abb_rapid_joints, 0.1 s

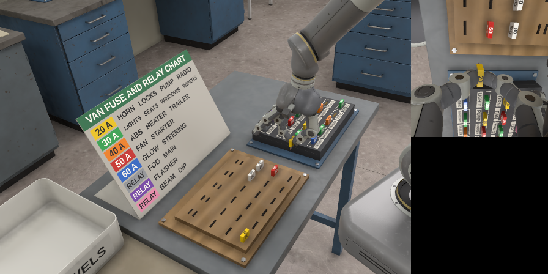R joints -9 6 -12 133 -4 42 -39, 453 -8 101, 9 4 -99, 94 33 10, 1, tips 0 -13 174, 30 101 174, 0 12 177, -30 96 176. Torso joints 723. Camera -207 689 799, 69 -43 -58, -58 -81 -9
MoveAbsJ [-8.5,5.6,-12.0,132.9,-4.3,42.5,-39.3], vmax, fine, tool0;
g_MoveTo 1.4;
Set_thumb [0.0,-12.6,174.2];
Set_index [30.3,101.5,173.7];
Set_middle [0.0,12.1,176.9];
Set_ring [-30.3,95.8,175.8];
Set_torso [723.2];

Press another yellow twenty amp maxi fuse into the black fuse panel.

MoveAbsJ [-3.5,9.3,-14.2,128.4,-2.7,44.0,-48.1], vmax, fine, tool0;
g_MoveTo 0.0;
Set_thumb [0.0,18.4,154.8];
Set_index [30.3,100.9,174.0];
Set_middle [0.0,-36.2,142.6];
Set_ring [-30.3,95.0,176.1];
